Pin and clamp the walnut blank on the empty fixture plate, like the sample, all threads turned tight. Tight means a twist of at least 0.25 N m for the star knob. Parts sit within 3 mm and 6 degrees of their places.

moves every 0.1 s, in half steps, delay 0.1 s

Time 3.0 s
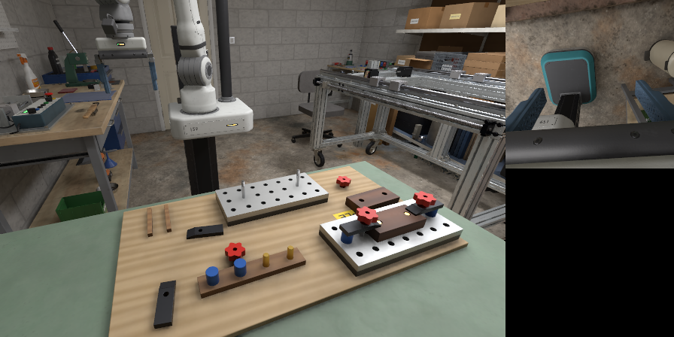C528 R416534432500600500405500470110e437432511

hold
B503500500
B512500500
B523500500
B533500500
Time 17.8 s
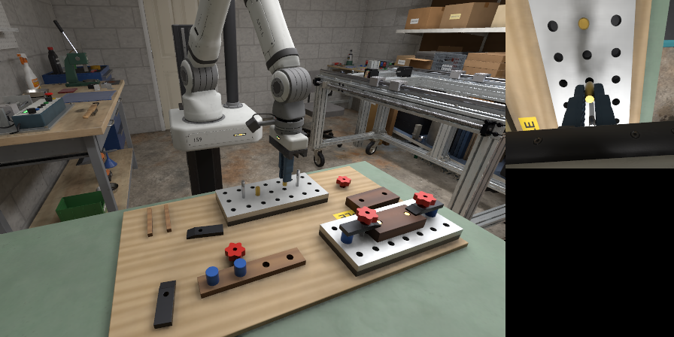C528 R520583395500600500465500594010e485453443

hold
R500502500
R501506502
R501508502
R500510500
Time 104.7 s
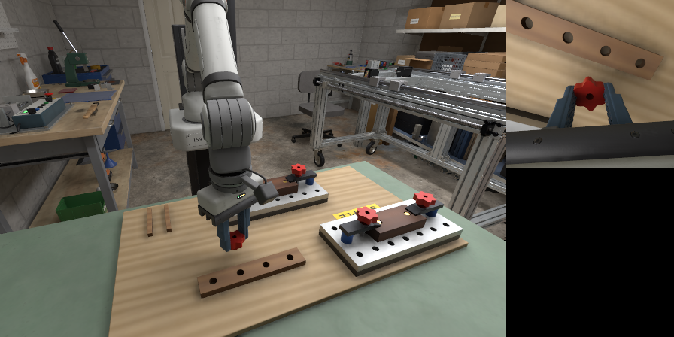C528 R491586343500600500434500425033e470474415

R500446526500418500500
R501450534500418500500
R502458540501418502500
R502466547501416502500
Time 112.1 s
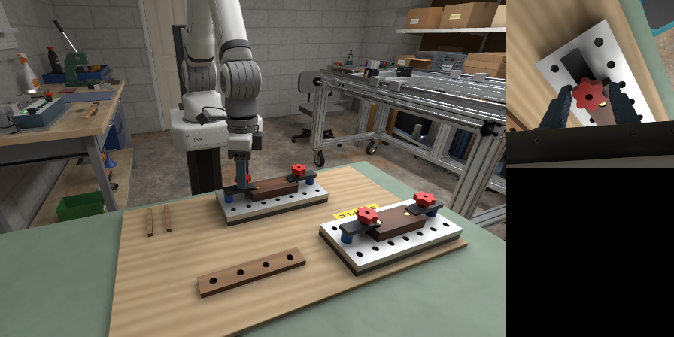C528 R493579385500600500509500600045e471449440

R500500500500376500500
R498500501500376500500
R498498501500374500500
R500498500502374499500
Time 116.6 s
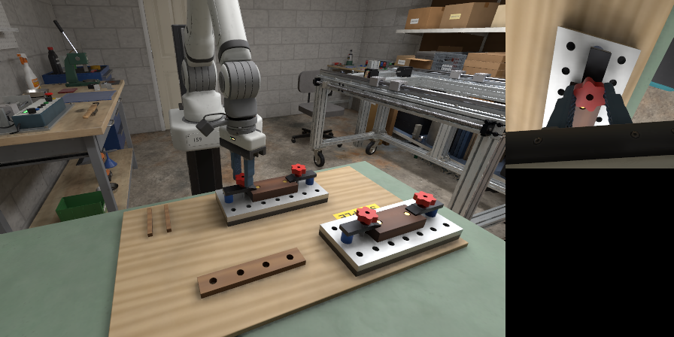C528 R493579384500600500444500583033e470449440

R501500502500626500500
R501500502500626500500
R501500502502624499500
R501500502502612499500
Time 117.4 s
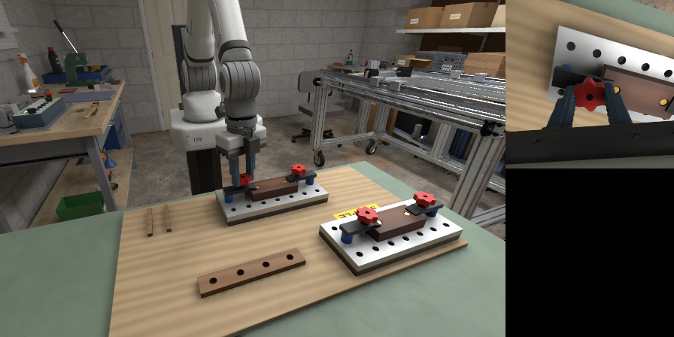C528 R493579384500600500578500563033e470449440

R500500500500506500500
hold
R501500502500492500500
R501500502500456500500
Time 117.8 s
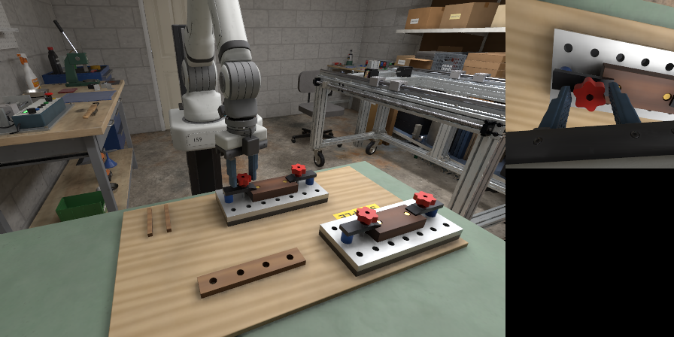C528 R493579384500600500581500559045e470449440

R500500500500414500500
R500498500500388500500
R500498500502380499500
R500500500502376499500
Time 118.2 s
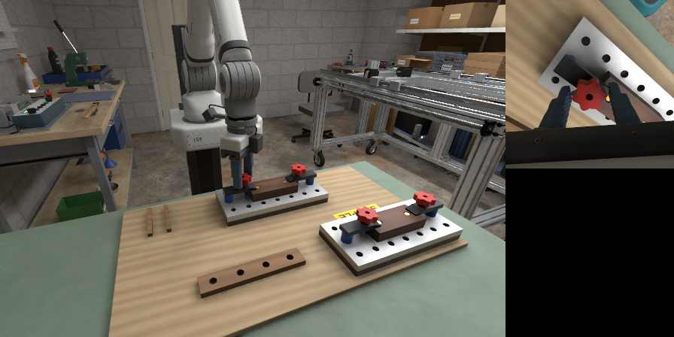C528 R493579384500600500532500595045e470449440

R500500500500374500500
R498500501500374500500
R498498501500376500500
R500500500500376500500
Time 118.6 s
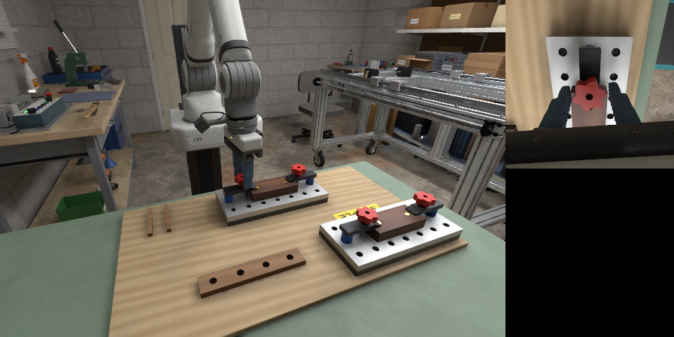C528 R493579385500600500447500585045e471449440

R500500500500376500500
R500500500500376500500
R500500500502376499500
R500500500502374499500
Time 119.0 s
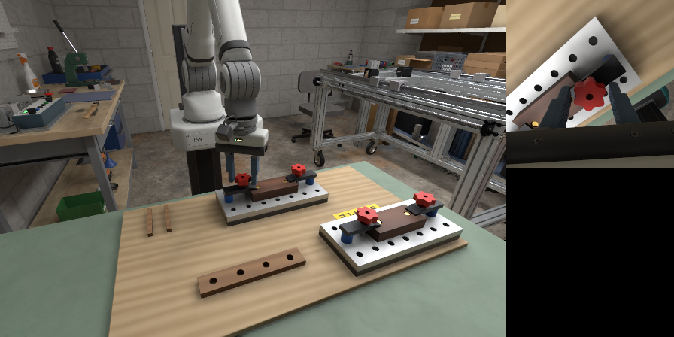C528 R493579384500600500401500514045e470449440

R500500500500374500500
R500498500500376500500
R500498500500376500500
R500500500500376500500
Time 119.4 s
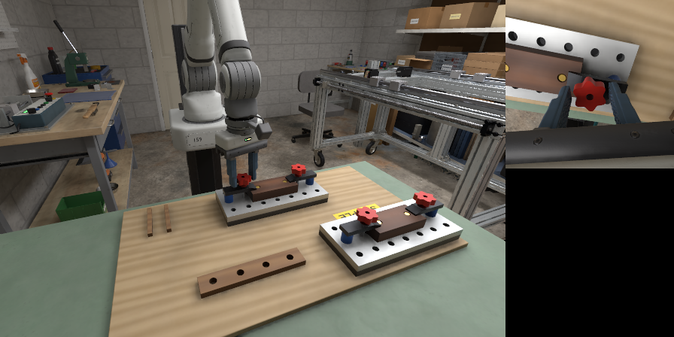C528 R493579384500600500420500440045e470450440

R500500500500374500500
R501500502500374500500
R500500500500376500500
R500500500500376500500
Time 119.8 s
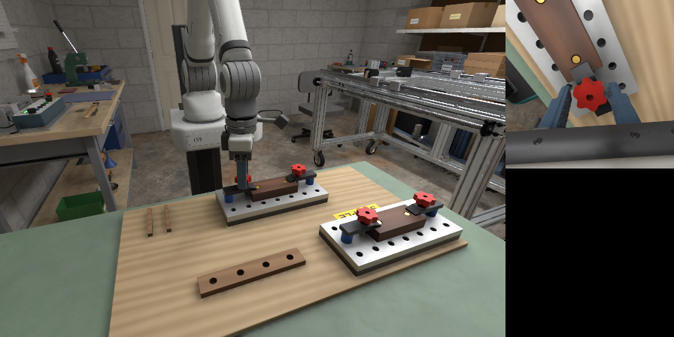C528 R493579385500600500507500400045e471450440

R500500500502378499500
R500500500502388499500
R498500501500404500500
R498498501499432498500
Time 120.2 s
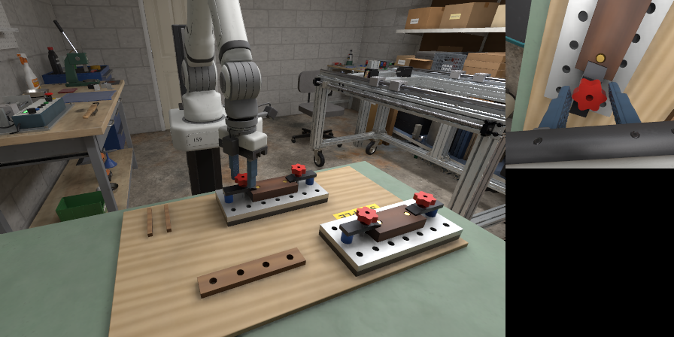C528 R493579384500600501578501437045e471450440

R501498502500460500460
R500500500500482500460
R500500500500494500460
R500500500500500500464
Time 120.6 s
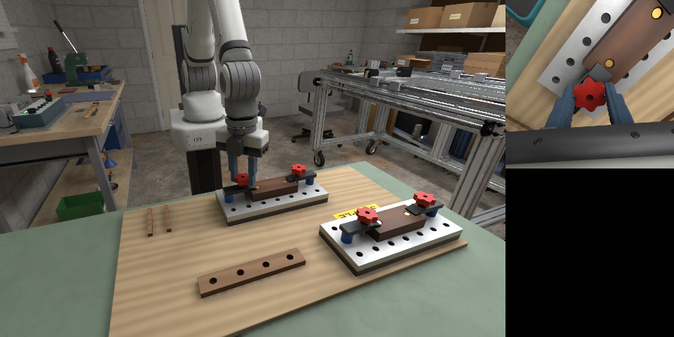C528 R493579384500600500591500460034e471450440

hold
R500500500500500500500
hold
hold
R500500500500544500500
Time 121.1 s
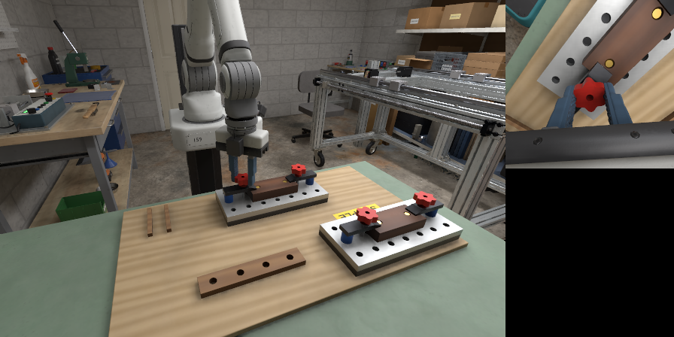C528 R493579385500600500591500460033e471450440

R500500500500590500500
R500500500500616500500
R500500500500622500500
R500500500500624500500
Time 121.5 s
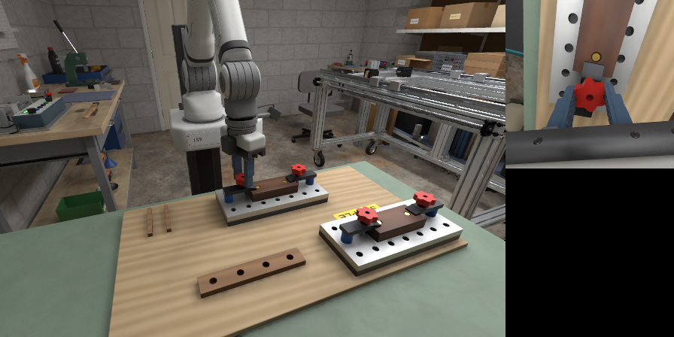C528 R493579384500600500551500414033e470450440

R498500501500626500500
R498500501501626502500
R498500501501626502500
R498500501501624502500
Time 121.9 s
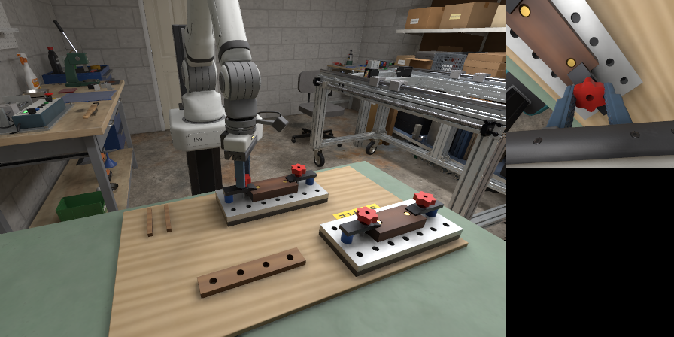C528 R493579384500600500466500406033e470450440

R498500501501624502500
R499500503501626502500
R499500503501626502500
R499500503501624502500
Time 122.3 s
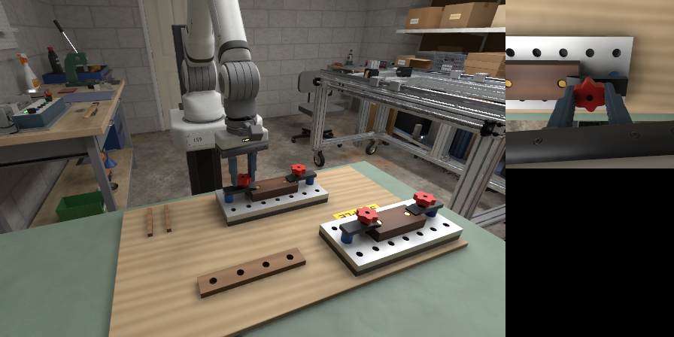C528 R493579384501600500406501467033e470450440

R499500503501624502500
R499500503501626502500
R501500502501626502500
R501500502503626501500
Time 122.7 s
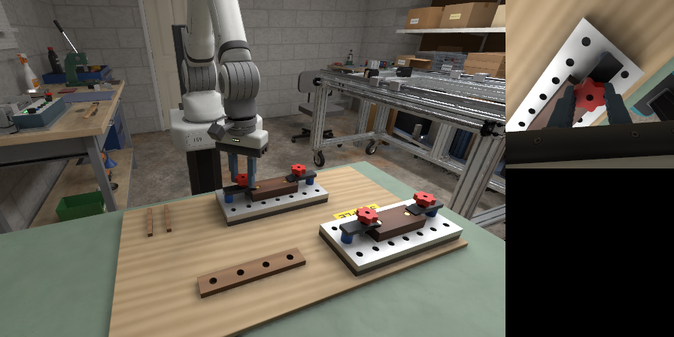C528 R493579384500600500415501552033e470449440

R501500502503626501500
R501500502503626501500
R501500502502624499500
R501500502502624499500
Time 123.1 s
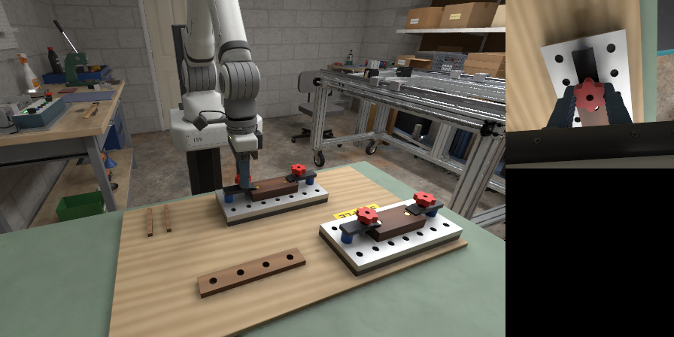C528 R493579384500600500487501599033e470450440

R501500502502624499500
R501500502502614499500
R501500502502598499500
R500500500502568499500
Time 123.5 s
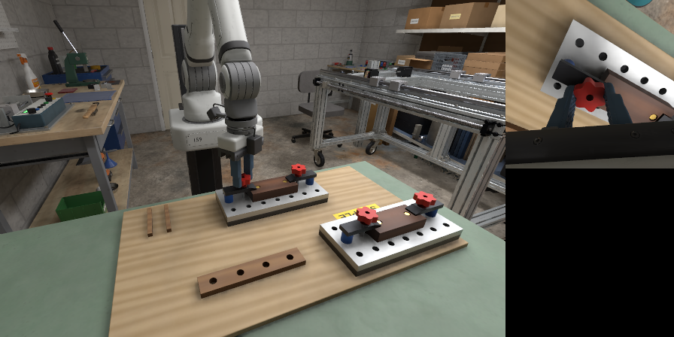C528 R493580384500600500557500582033e471450440

R500500500500540500512
R500500500500518500500
hold
hold
